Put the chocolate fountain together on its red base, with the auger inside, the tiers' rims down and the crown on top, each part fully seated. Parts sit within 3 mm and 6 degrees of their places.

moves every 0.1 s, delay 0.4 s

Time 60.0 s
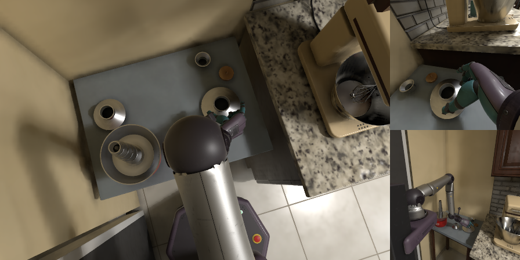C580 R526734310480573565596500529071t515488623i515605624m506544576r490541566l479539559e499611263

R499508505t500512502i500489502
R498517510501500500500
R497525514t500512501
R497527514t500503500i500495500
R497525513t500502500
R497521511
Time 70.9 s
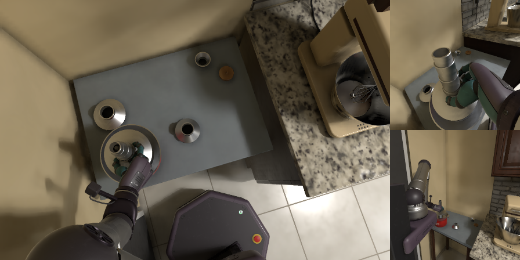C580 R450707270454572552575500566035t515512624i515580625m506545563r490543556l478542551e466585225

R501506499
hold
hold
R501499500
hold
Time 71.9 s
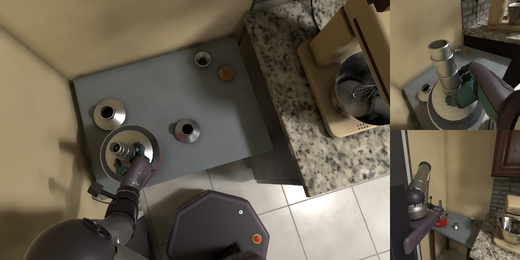C580 R450710270454572552575500566035t516512624i516580625m506545563r490543556l478542551e464588226

Rt497488500
Ri498507500
Rt498490499i500507500
Rt499497500i503506500
Rt500501500i503504500
Ri503502500
Rt500503500i503501500
Ri503500500
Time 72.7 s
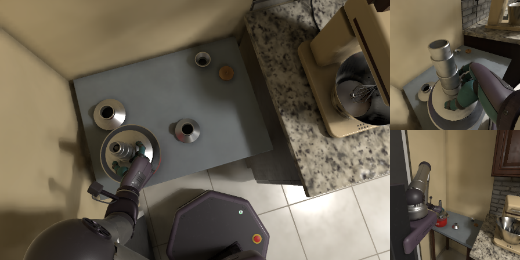C580 R450710270454572552575500566053t513499624i514589626m506545563r490543556l478542551e464588226

Ri503500500
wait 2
R507492493
R513484488
R520474483500498500500
R526469484500496500500
R533464491500490500500
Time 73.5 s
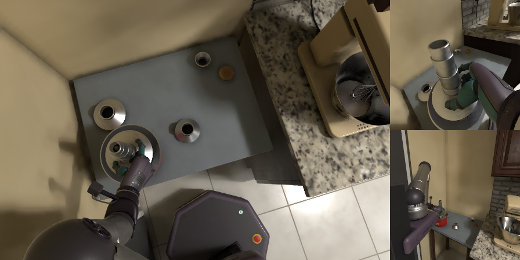C580 R450710270454572552575500566052t512502624i521592626m506545563r490543556l478542551e464588226

R538463501500485500500
R539464510500481500500
R534467516500480501500
R527471523500480501500
R519475529500480501500
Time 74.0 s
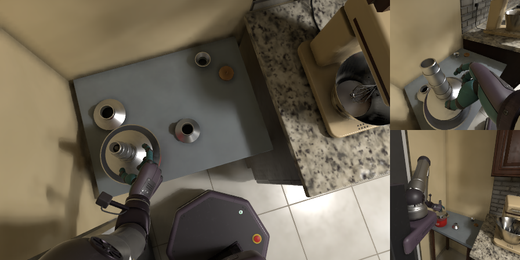C580 R459699265451572549570500571052t512502624i521592626m506545563r490543556l478542551e470579223

R511479536500479500500
R504483542500478500500
R495491547501477500500
R488500549501477500500
R480512546500476500500
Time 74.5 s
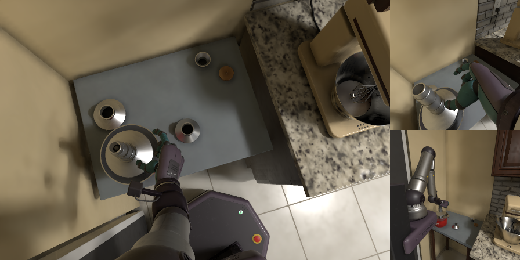C580 R469687273439572533549501587052t512502624i521592626m506545563r490543556l478542551e490566224

R473523541500476500500
R467533535500476501500
R462541530500476501500
R459546527500476501500e502554548
R457548526500475501500e500558545
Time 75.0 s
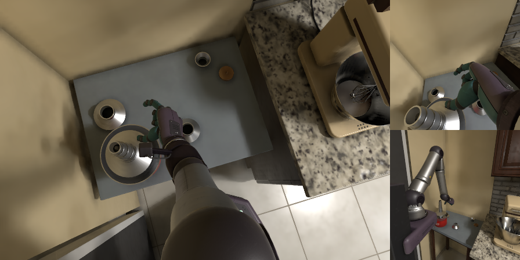C580 R465686290432572513519501598052t512502624i521592626m506545563r490543556l478542551e504566232

R457548525500476501500
R457548525501476501500
R457548525501477501500
R457549524501477501500
R461550521500479501500
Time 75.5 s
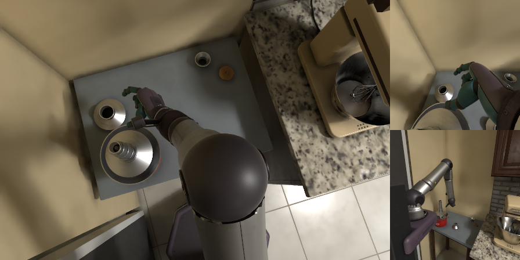C580 R451701301431572491488501599052t512502624i521592626m506545563r490543556l478542551e507584251

R467550516500483500500
R478544510500488500500
R486534504
R494521501
R497510499
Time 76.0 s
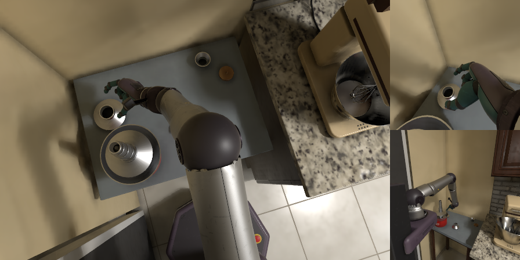C580 R434722312437571468455500589052t512502624i521592626m506545563r490543556l478542551e504610264

hold
hold
hold
hold
hold
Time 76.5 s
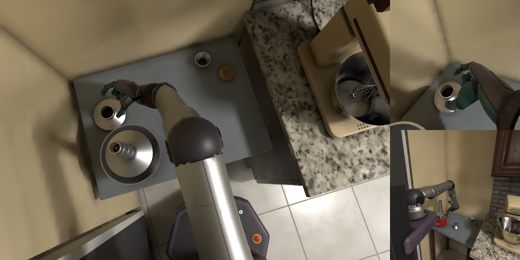C580 R429734314440571463448500585052t512502624i521592626m506545563r490543556l478542551e499626265

hold
R500499499
hold
hold
R500499499
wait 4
R496508497t503502500i494497500m500499511r500498510l501497509
R492516494500499501500t503507500i495492500m500499510r500498509l501497508
R488524492t502502500i495496500m500499509r500498508l501498507
R487526491t501508500i499491500m500500502r500500501l500500501
R488524492t500499500i499502500m500500502r500500501l500500501
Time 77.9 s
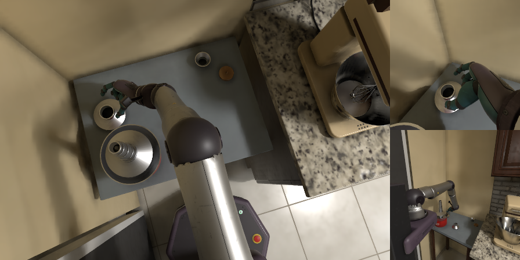C580 R429734313440571463448500585052t512502624i521592626m506545563r490543556l478542551e498627265

R490521492r500500501
R494514495m500500501
R497507497
hold
hold
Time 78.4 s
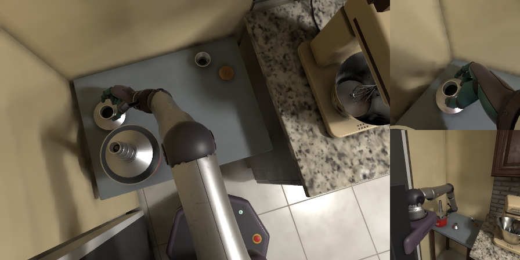C580 R424742311440570462447500585040t515508624i516583626m506543573r490540565l479539559e496635265

hold
Rt500506500i500496500
hold
hold
Rt500504500i500496500
Rt500504500i500496500
